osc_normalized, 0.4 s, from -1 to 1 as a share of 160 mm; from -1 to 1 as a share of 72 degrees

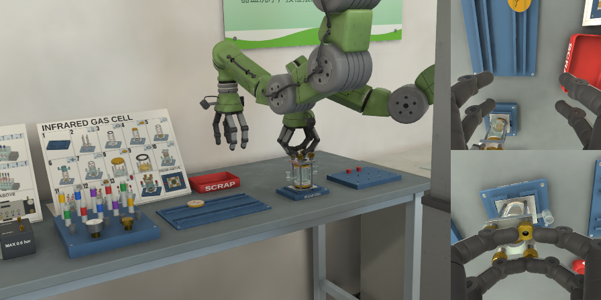R 483 47 129, 13 -2 -99, 15 99 0, 12, tips 19 -14 131, 18 15 131, -18 6 130, -18 -6 130. L 561 233 179, 0 0 -100, 100 -1 0, 74, tips 19 45 146, 18 -45 147, -18 -45 146, -18 45 146. Base. Camera -702 881 467, 87 -44 -21, -46 -89 -5

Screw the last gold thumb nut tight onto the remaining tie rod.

[-0.064, -0.075, -0.001, 0.000, 0.000, -0.705, 1.00, 0.000, 0.000, 0.000, 0.000, 0.000, 0.000, 0.000, 0.000, 0.000, 0.000, 0.000, 0.000, -0.001, 0.002, 0.000, 0.000, 0.000, 0.000, -0.17, 0.000, 0.000, 0.000, 0.000, 0.000, 0.000, 0.000, 0.000, 0.000, 0.000, 0.000, 0.000, 0.000, 0.000, 0.000]
